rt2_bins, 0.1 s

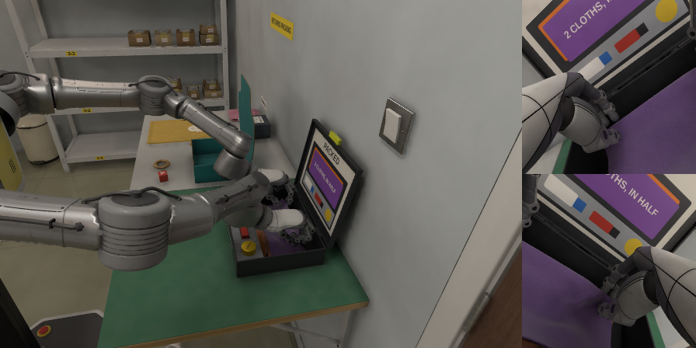R 834 -96 45, 35 0 -94, 94 0 35, 12, tips 16 36 135, 25 65 136, 7 65 135, -11 43 71. L 843 87 45, 36 0 -93, -93 0 -36, 12, tips 16 -36 134, 26 -65 136, 6 -65 135, -11 -43 71. Base. Camera 563 -743 701, 20 82 -53, 97 -22 2

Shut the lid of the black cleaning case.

0 132 128 128 129 125 129 225 128 128 128 128 128 128 128 128 128 128 128 128 132 128 130 128 125 128 223 128 128 128 128 128 128 128 128 128 128 128 128 128 128 128
